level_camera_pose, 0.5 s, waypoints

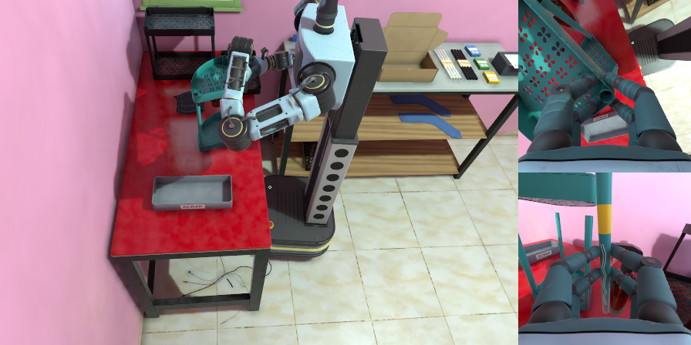R -26 1045 1356, -88 -4 -46, -46 -13 88, 8, tips 18 -11 130, 19 13 130, -19 13 130, -19 -11 130. L -24 955 1135, -6 97 25, 92 15 -37, 0, tips 19 6 130, 19 -10 130, -19 -8 130, -19 9 130. Base. Camera 1266, 5 79 61, 100 -6 0
R493761589412496454454487588008t500500500i500500500m500500500r500500500 L494739534494597525592515463000t500500500i500500500m500500500r500500500 B500500500

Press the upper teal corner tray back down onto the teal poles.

R493761589412496453454487588000t500527483i501458465m501459468r501540466 L495741534495597524591515462000t498473482i501541465m501540465r501461467
